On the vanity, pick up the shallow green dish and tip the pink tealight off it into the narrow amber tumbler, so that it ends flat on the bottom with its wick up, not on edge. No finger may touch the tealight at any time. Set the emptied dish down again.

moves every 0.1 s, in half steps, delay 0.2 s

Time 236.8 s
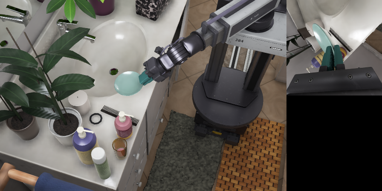C558 R492787442429569487568573509006e547752463

R500556500e500550500
R500558500e500550500
R502556501e500550500
R500558500e500550500
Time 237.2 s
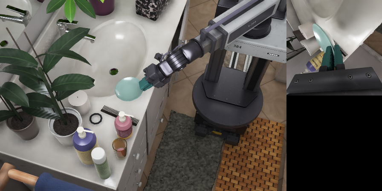C558 R492796442429569487568573509006e547762463

R500556500e500550500
R500552500e503550499
R500542500e506548501
R500530500e504536500
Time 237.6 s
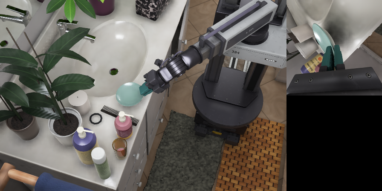C558 R492805442428569487568573509006e547772463

R500516500e502518501
hold
hold
hold
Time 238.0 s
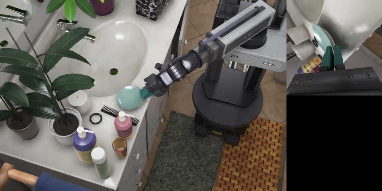C558 R492810442427567487567574509006e548777463

R500500500500500500522
hold
hold
hold
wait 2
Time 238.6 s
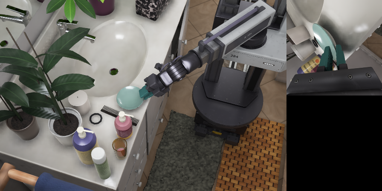C558 R492810442427568487567574509022e548777463

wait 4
R503500499
R507500499
R515500497
R523500496
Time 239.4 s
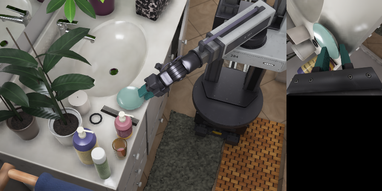C558 R493810442427567487567574509028e548777463

R535500494
R545500493
R555500491
R558500490
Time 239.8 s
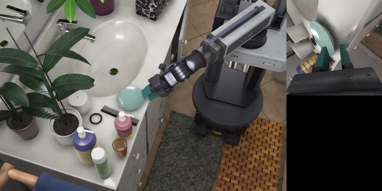C558 R499810441427567487567574509028e554777463

R553500490
R540500494
R523500496
hold
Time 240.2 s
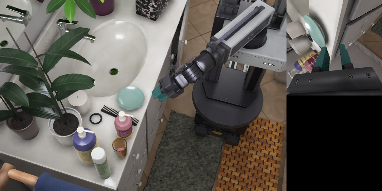C558 R509810439427567487567574509028e562777463

hold
R500500500
hold
hold
